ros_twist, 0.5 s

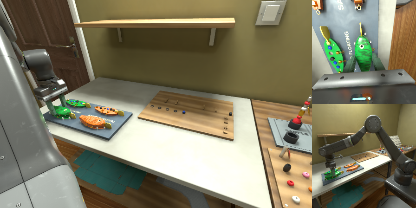R 431 521 51, -1 4 -100, -100 1 1, 46. Base. Camera 67 -121 421, 78 34 -53, 38 -93 -3

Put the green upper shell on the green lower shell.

twist: {linear: {x: -0.001, y: 0.000, z: -0.007}, angular: {x: 0.00, y: 0.00, z: 0.00}}
gripper: {position: 0.040}
cmd_vel: {linear: {x: 0.000, y: 0.000}, angular: {z: 0.000}}
